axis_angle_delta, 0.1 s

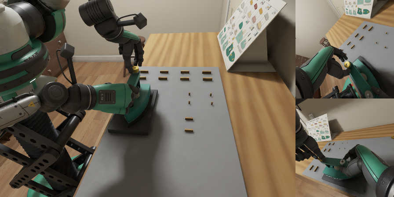R 447 -46 121, 0 82 -58, 100 0 1, 12, tips 15 27 124, 15 64 125, 7 45 63, -10 43 56, -22 42 51. L 445 60 149, 1 0 -100, -23 -97 0, 33, tips 15 -23 124, 23 -71 126, 7 -70 125, -10 -40 66, -21 -39 60. Base. Camera 615 -492 442, -19 78 -60, 98 18 -9

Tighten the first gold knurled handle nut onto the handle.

right position: 0.0 0.0 0.0; gripper: 0.0; thumb: 0.2 2.1 -0.7; index: 0.3 -2.0 -0.7; middle: 0.0 0.0 0.0; ring: -0.1 0.0 0.1; little: 0.0 0.0 0.0
left position: 0.0 0.0 -0.2; rotation: 0.00 0.02 1.00 26.5; gripper: 3.3; thumb: 0.0 0.0 0.0; ring: 0.0 0.0 0.0; little: 0.0 -0.1 -0.1
base: 0.0 0.0 0.0
